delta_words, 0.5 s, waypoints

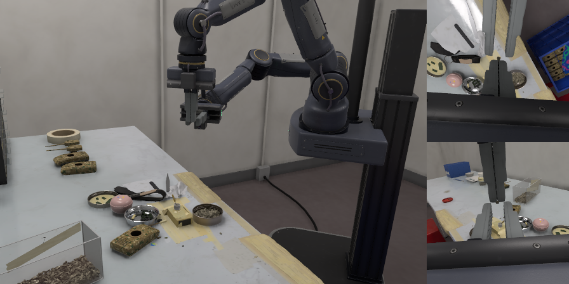R -43 244 930, -17 0 -99, -99 0 17, 16. L -48 226 903, 0 100 0, 99 0 -17, 0. Camera 426, 1 31 95, 100 -3 0

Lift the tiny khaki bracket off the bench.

R away 1 close 16 L right 1 away 4
